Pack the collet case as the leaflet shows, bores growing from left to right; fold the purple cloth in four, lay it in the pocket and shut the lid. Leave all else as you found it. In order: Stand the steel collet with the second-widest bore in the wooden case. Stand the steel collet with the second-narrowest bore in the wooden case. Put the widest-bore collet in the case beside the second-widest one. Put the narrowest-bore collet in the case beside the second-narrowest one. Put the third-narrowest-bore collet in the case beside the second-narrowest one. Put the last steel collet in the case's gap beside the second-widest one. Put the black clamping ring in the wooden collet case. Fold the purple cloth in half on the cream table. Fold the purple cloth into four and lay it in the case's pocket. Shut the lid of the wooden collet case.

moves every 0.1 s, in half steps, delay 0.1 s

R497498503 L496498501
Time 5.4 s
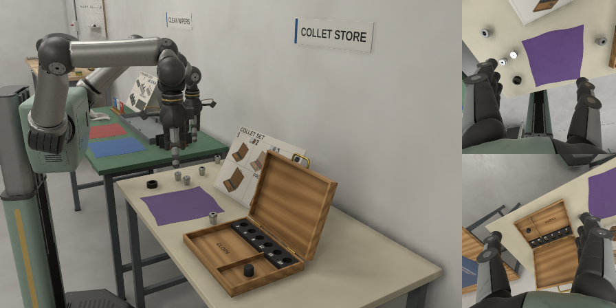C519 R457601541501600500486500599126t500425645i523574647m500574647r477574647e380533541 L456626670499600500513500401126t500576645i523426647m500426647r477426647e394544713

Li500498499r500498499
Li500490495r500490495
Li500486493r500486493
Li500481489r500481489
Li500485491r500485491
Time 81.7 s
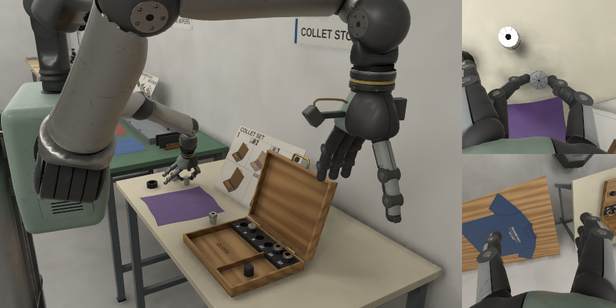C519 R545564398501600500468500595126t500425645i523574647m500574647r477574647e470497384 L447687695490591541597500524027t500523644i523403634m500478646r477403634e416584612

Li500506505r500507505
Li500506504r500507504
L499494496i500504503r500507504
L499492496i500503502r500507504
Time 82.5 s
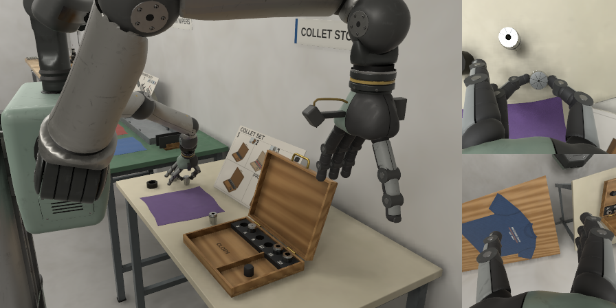C519 R545564398501600500468500595126t500425645i523574647m500574647r477574647e470497384 L447687695490591541597500524027t500522644i523411640m500478646r477419644e416583612

L497486497
L496470495
L500450492
L505430488
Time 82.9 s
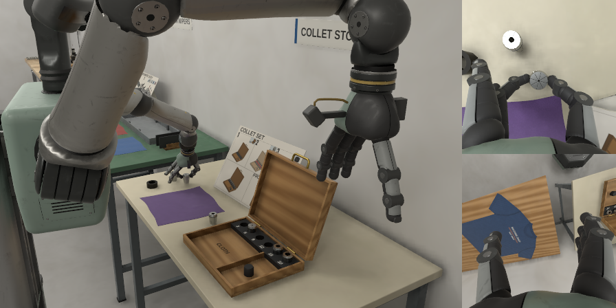C519 R545564398501600500468500595126t500425645i523574647m500574647r477574647e470497384 L446683695490591541597500524027t500522644i523413641m500478646r477422645e414581613

L513434469500504500500
L528460437500514500500
L542482414500520500500
L547492408498520501500
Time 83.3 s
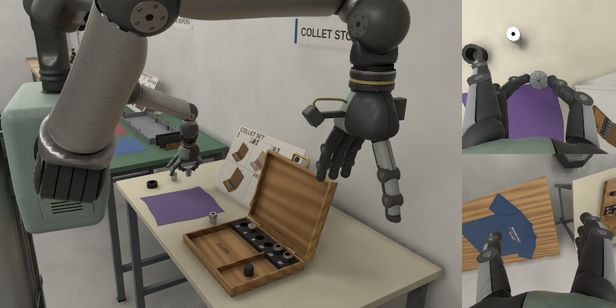C519 R545564398501600500468500595126t500425645i523574647m500574647r477574647e470497384 L451672686493591542598499518027t500522644i523413641m500478646r477422645e405571616

L547498408498520501500
L549498407500520500500
L548498405500520500500
L546496406500520500500
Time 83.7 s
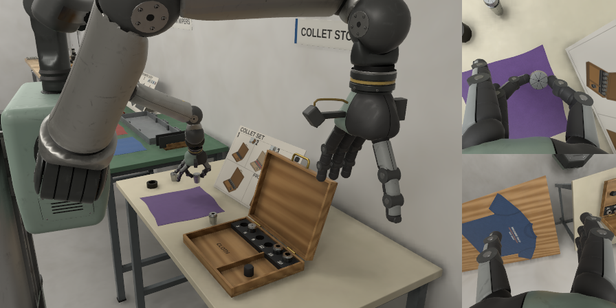C519 R545564398501600500468500595126t500425645i523574647m500574647r477574647e470497384 L462672666499590543600500502027t500522644i523413641m500478646r477422645e401568617

L545496408499518498500
L545498408497518499500e528494495
L547498408498520501500
L547496410500520500500
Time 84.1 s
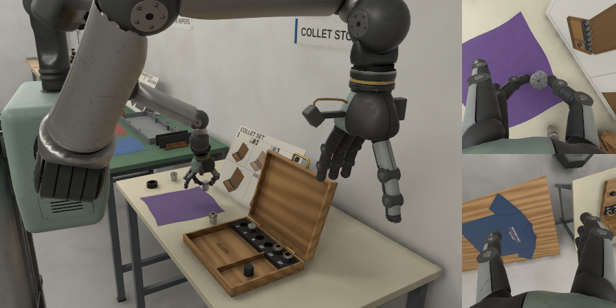C519 R545563398501600500468501595126t500425645i523574647m500574647r477574647e470496384 L472672646506591542599500488027t500522644i523413641m500478646r477422645e403568617

L547498408500520500500
L545498408500520500500
L545498408498520501500
L545496410498520501500e557498482
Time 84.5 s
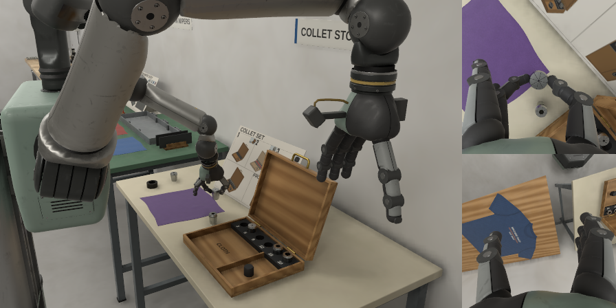C519 R545564398501600500468500595126t500425645i523574647m500574647r477574647e470496383 L483672625512591541596500472027t500522644i523413641m500478646r477422645e412568615

L547496408500520500500e563496480
L547496408499520498500
L545498408500520500500
L545498410500518500500
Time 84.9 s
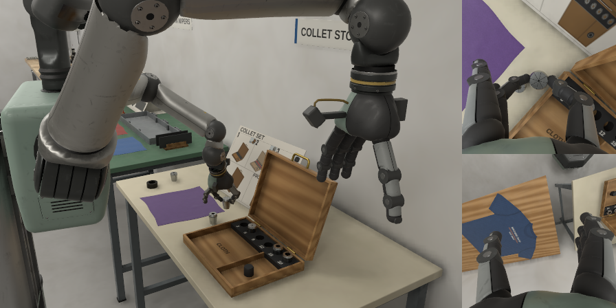C519 R545564398501600500468500595126t500425645i523574647m500574647r477574647e470496384 L493672606518591538591500458027t500522644i523413641m500478646r477422645e423568611

L546502425500516500500
L545512448500514500500
L538518475500510500500
L530520497
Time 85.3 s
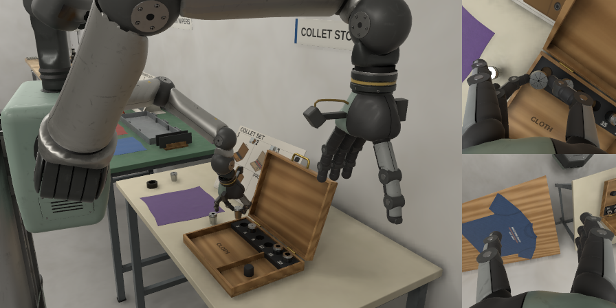C519 R546564397501600500468500595126t500425645i523574647m500574647r477574647e470496383 L503674591522591536585500448027t500522644i523413641m500478646r477422645e436570605

L519514507
L506506505
L500498500499500498500
hold
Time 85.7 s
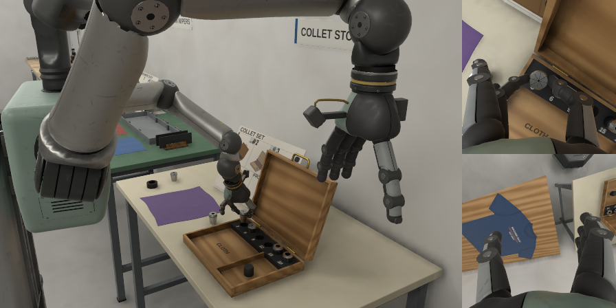C519 R545564398501600500468500595126t500425645i523574647m500574647r477574647e470496383 L507677592522591536585500447027t500522644i523413641m500478646r477422645e439572603

hold
hold
L496498501
L497500503
L497500503
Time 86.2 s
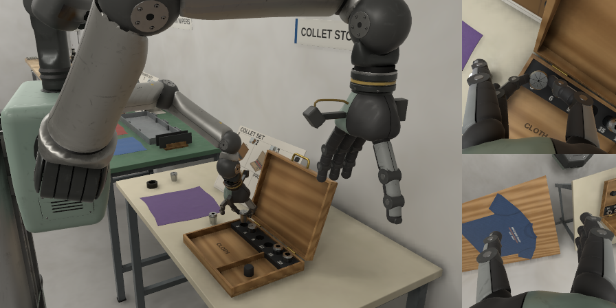C519 R545564397501600500468500595126t500425645i523574647m500574647r477574647e470496383 L507677592523591536585500447027t500522644i523413641m500478646r477422645e439572603

hold
hold
hold
L499506498m500523491
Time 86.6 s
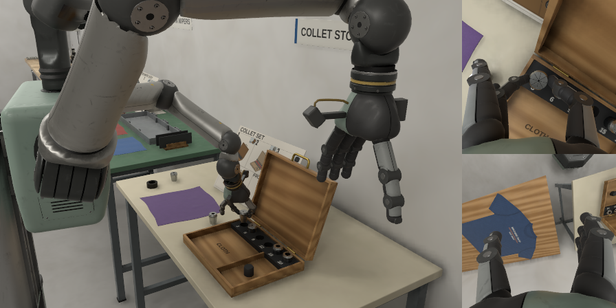C519 R545564397501600500468500595126t500425645i523574647m500574647r477574647e470496383 L507677592523591536585500447027t500522644i523413641m500478646r477422645e439572603

L503514495
L501518496
L499520498
L497518499
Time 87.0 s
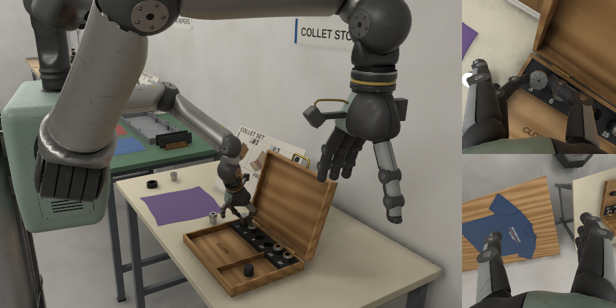C519 R545564397501600500468500595126t500425645i523574647m500574647r477574647e470496383 L508681592523591536585500447027t500522644i523413641m500478646r477422645e440574602

L497516499t500489497m500518494
L498510501t500496499m500506498
L496504501t500501500i500499500m500499500
L498500501
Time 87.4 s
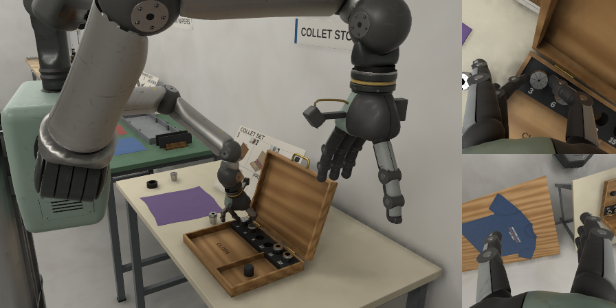C519 R545564397501600500468500595126t500425645i523574647m500574647r477574647e470496383 L508684592523591536585500447028t500523645i523413641m500477646r477422645e441576601

hold
Lt500501500i500500501m500499500
Lt500503500i500499500m500497500r500497499
Lt500506500i500494496m500495500r500490495
Li500490493m500496500r500487493
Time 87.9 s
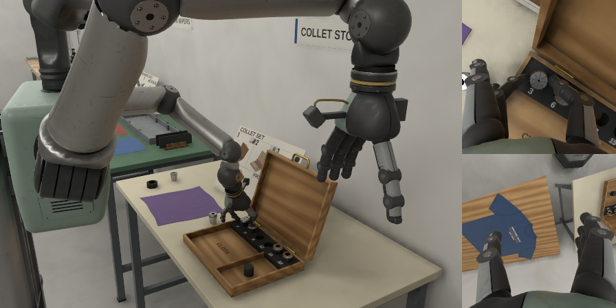C519 R545564397501600500468500595126t500425645i523574647m500574647r477574647e470496383 L508684592523591536585500447033t500525645i523412641m500475646r477422644e441576601

Lt500503500i500490492m500498500r500486492
L497488499t500503500i500492494m500498500r500489493
L497470499t500503500i500493494r500491493e504478501
L490452509t500502500i500496497r500492494e494470506
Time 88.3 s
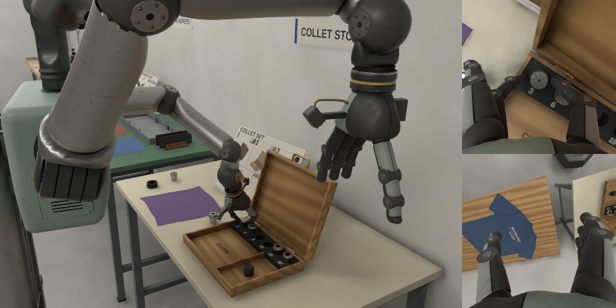C519 R545564397501600500468500595126t500425645i523574647m500574647r477574647e470496383 L508683592523591536585500447041t500530645i523404635m500471646r477406636e440576601

L481440525500498500500i500497497
L465450549500496500500t500501500i500498498m500499500r500496497
L449476572500494500500
L437494587500494500500i500496496m500499500
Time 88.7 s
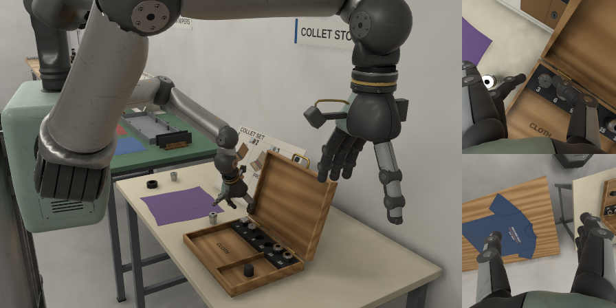C519 R546564397501600500468500595126t500425645i523574647m500574647r477574647e470496383 L504673597522590536586500448044t500532645i523400632m500470646r477398630e434569606

L434500592500494500500
L436500589500494500500
L438500589500494500500
L437498587500494500500
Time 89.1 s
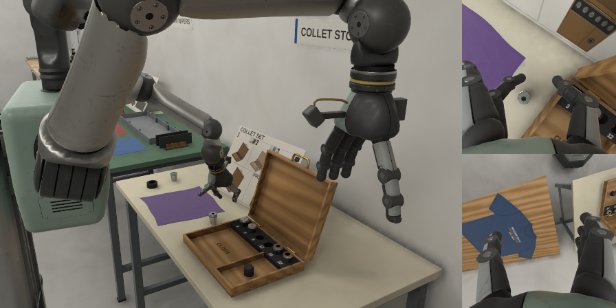C519 R545564398501600500468500595126t500425645i523574647m500574647r477574647e470496383 L491672617520591537588500452045t500532645i523400632m500470646r477397629e416568614

L436498589500494500500
L436500589500494500500
L438500589500494500500e444496507
L436498589500492500500e449496503
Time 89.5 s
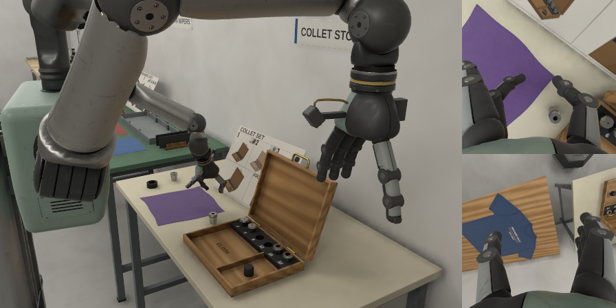C519 R545564398501600500468500595126t500425645i523574647m500574647r477574647e470496383 L477673637519591538590499456045t500532645i523400632m500470646r477397629e400568617

L437498587502492499500e454498502
L437500587503494501500
L437498587500494500500
L437498587500494500500
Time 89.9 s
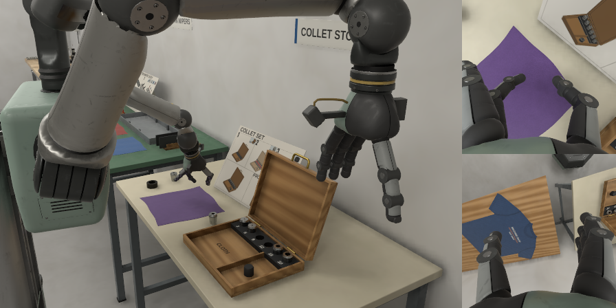C519 R545564398501600500468500595126t500425645i523574647m500574647r477574647e471496384 L464673657517591539592500461045t500532645i523400632m500470646r477397629e388567618

L435498587500494500500
L437498587500494500500
L439498586502494499500
L439498586502494499500
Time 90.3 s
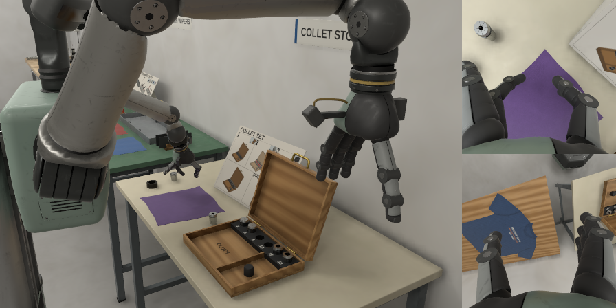C519 R545564398501600500468500595126t500425645i523574647m500574647r477574647e471496384 L450673677515591539594500465045t500532645i523400632m500469646r477397629e383568617

L437496587502494499500
L439496586503494501500
L442496581501494502500
L452496567500494500500
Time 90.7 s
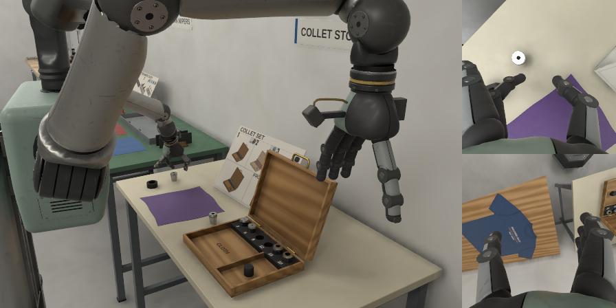C519 R545564398501600500468500595126t500425645i523574647m500574647r477574647e471496384 L437673697513591540595500470045t500532645i523400632m500469646r477397629e385570617

L463496549
L477496528502498499500
hold
hold
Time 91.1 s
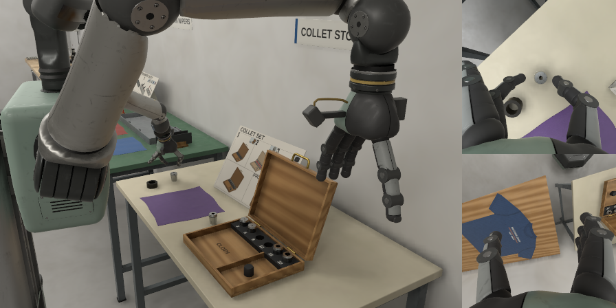C519 R545564398501600500468500595126t500425645i523574647m500574647r477574647e471496384 L429674709512591540596499472045t500532645i523400632m500469646r477397629e391573617

hold
hold
hold
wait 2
L498496494
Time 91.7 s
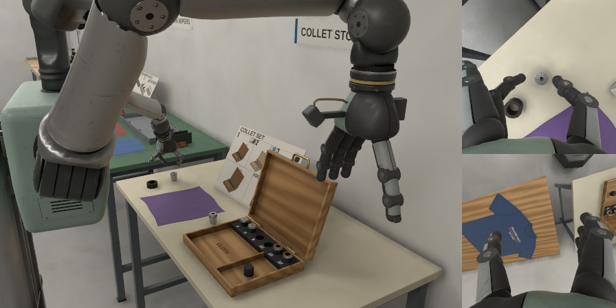C519 R545564398501600500468500595126t500425645i523574647m500574647r477574647e471496384 L429673709512591540596499472045t500532645i523400632m500469646r477397629e391573617

hold
hold
hold
L501510497
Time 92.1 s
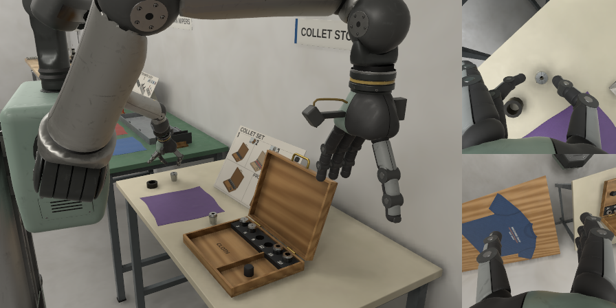C519 R545564398501600500468500595126t500425645i523574647m500574647r477574647e471496384 L429673708512591540596499472045t500532645i523400632m500469646r477397629e391573617

L505524494
L506536492
L506542492
L502538493
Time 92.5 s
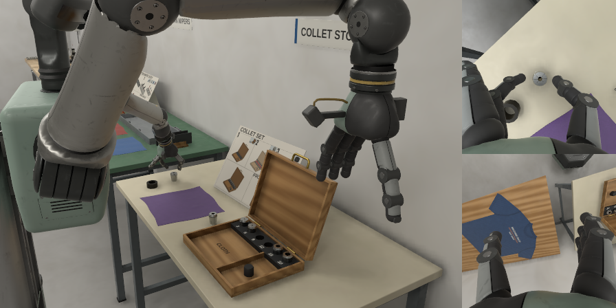C519 R545564398501600500468500595126t500425645i523574647m500574647r477574647e471496384 L430680708512591540596499473045t500532645i523400632m500469646r477397629e394576617

L501528496t500498500i500497497m500501500
L499516498t500495500m500505500
L499510496t500492500m500508500
Lt500489500i500497497m500511500
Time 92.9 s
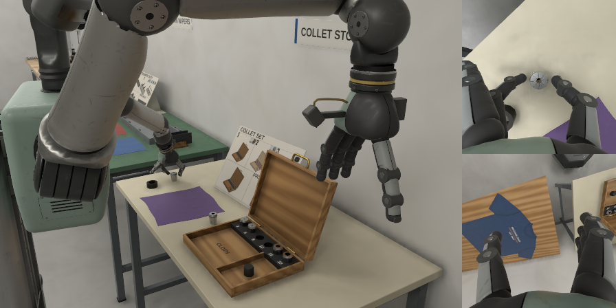C519 R545564398501600500468500595126t500425645i523574647m500574647r477574647e471496384 L430686707512591540596499473040t500530645i523401632m500472646r477397629e398582616

L499500496t500488500m500511500
Lt500498499i500497497m500502499
Lt500495497i500498499m500510496r500502502
Lt500490496i500501501m500519492r500505505
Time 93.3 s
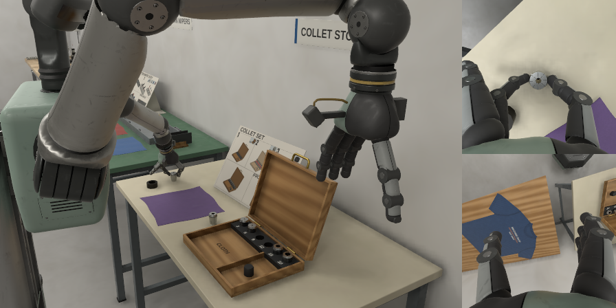C519 R545564398501600500468500595126t500425645i523574647m500574647r477574647e470496384 L430687707512591540596499473029t500523645i523401633m500477647r477397629e398582615

Lt500487495i500505504m500522491r500507506
Lt500486495i500506505m500522492r500507506
Li500507505r500506505
Li500506504r500507505
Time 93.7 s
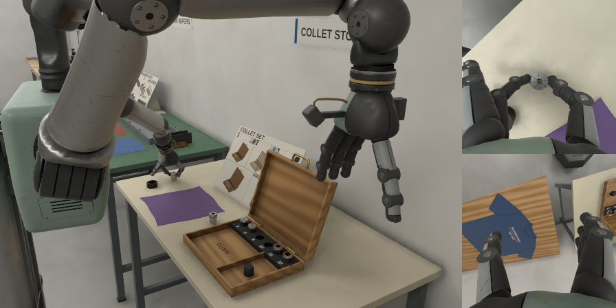C519 R545564398501600500468500595126t500425645i523574647m500574647r477574647e471496384 L430687707512591540596499473026t500523644i523405636m500480646r477404635e398583615

Lm500520492
L499494498i500506503
L499492498i500506503r500504502
Li500506503r500504502
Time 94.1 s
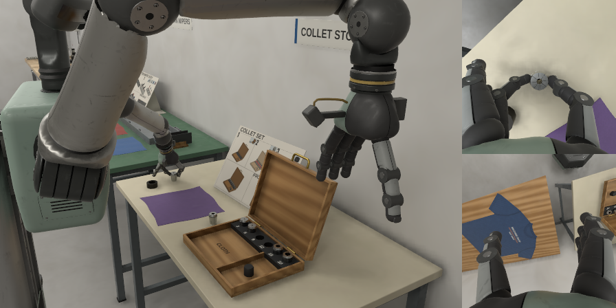C519 R545564398501600500468500595126t500425645i523574647m500574647r477574647e471496384 L430687707512591540596499473026t500523644i523413641m500480646r477410640e398583615

L497494497i500507503r500504502
Li500506503r500505503
hold
L499488496
L499470496
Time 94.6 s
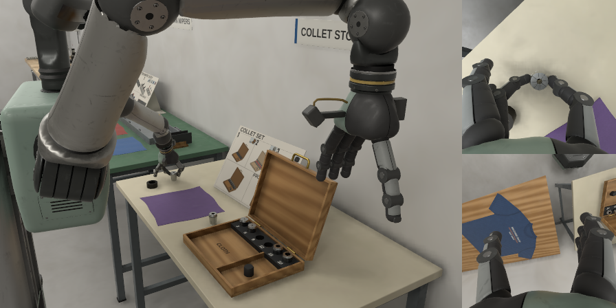C519 R545564398501600500468500595126t500425645i523574647m500574647r477574647e470496384 L430687707512591540596499473026t500523644i523421644m500480646r477417643e398582615

L500448492
L502428487
L514436464
L532462434500502500500
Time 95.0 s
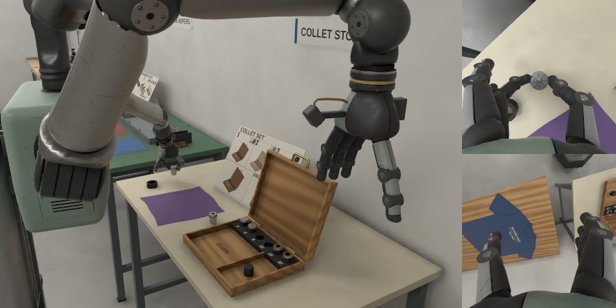C519 R545564398501600500468500595126t500425645i523574647m500574647r477574647e470496384 L431677706512591541596500473026t500523644i523422645m500480646r477418644e391574617

L544484413500504500500
L550494407500504500500
L550498405500504500500
L550498405498504501500
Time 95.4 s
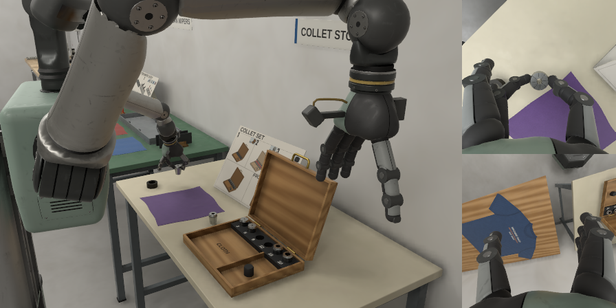C519 R545564398501600500468500595126t500425645i523574647m500574647r477574647e471496384 L439672690513590541596500470026t500523644i523422645m500480646r477418644e381569617

L548496405497504499500
L548496405499504498500
L546498406500504500500
L550498405500506500500
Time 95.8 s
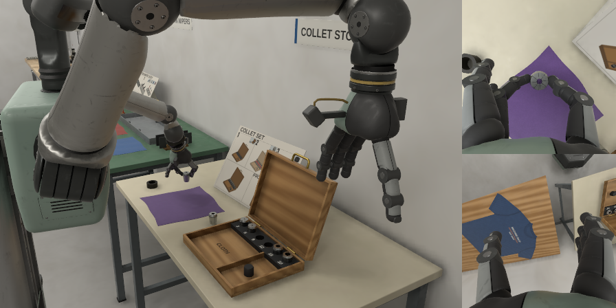C519 R545564398501600500468500595126t500425645i523574647m500574647r477574647e471496384 L450672669514590540595500468026t500523644i523422645m500480646r477418644e379568617

L548498405e533494506
L548496405498504501500
L550494407500504500500
L548498405500504500500
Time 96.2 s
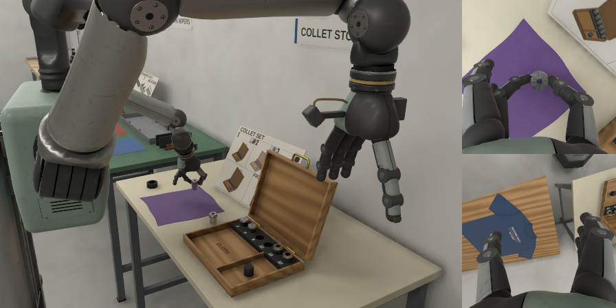C519 R545564398501600500468500595126t500425645i523574647m500574647r477574647e471496384 L461672649515591540593500464026t500523644i523422645m500480646r477418644e385568617

L548498405499504498500
L547496408499504498500
L548498405498506501500e576498495
L548498405
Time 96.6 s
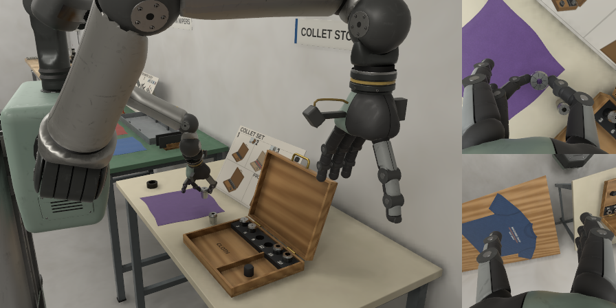C519 R545564398501600500468500595126t500425645i523574647m500574647r477574647e470496384 L471672628517590539592499462026t500523644i523422645m500480646r477418644e396569617

L550496407500504500500
L548496405500504500500
L547498408500504500500
L546498406500504500500
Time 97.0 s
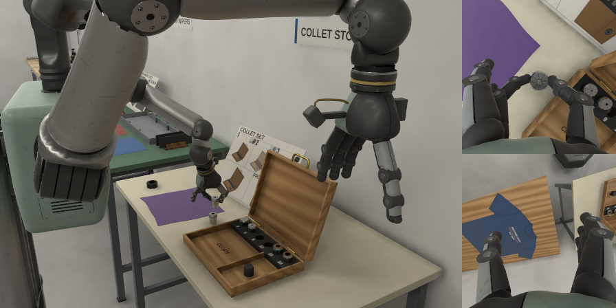C519 R546564398501600500468500595126t500425645i523574647m500574647r477574647e470496384 L482672608518591538591500459026t500523644i523422645m500480646r477418644e415569614

L547496408500504500500e592504461
L548498405500504500500e595502454
L548498405500504500500e598490444
L548498405500504500500e599478435
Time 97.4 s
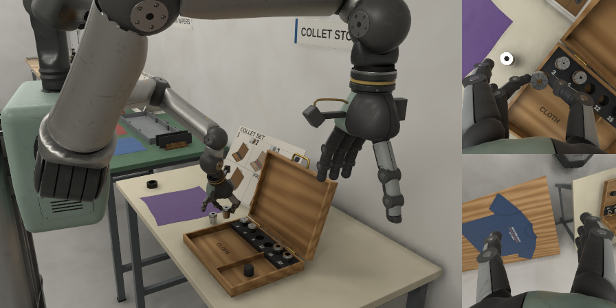C519 R545564398501600500468500595126t500425645i523574647m500574647r477574647e470496384 L493672587519591538590500456026t500523644i523422645m500480646r477418644e435571606

L549496407499506498500e589480428
L547496408e580486427
L547496431500504500500e564490436
L554498473500506500500e537494457
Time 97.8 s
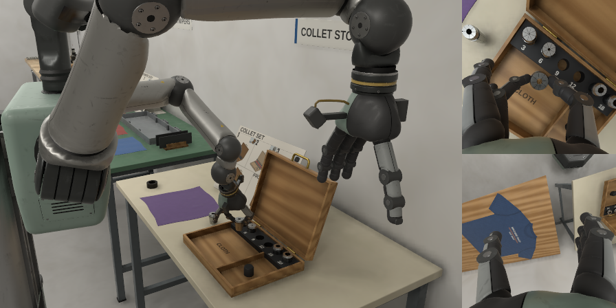C519 R546564397501600500468500595126t500425645i523574647m500574647r477574647e470496384 L504672566520590537588500453026t500523644i523422645m500480646r477418644e454567590

L553504509
L544510532
L533518538
L526520530500502500500
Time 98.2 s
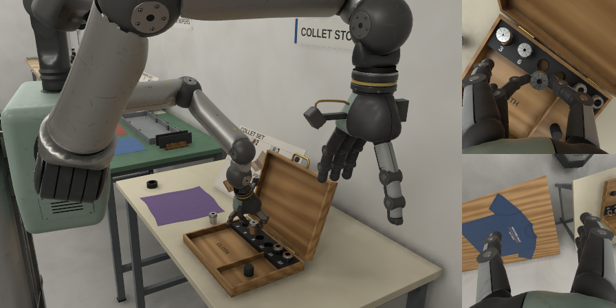C519 R546564397501600500468500595126t500425645i523574647m500574647r477574647e470496384 L515673565521591537587500451026t500523644i523422645m500480646r477418644e459567584

L517514516
L508504504
L500498500
hold
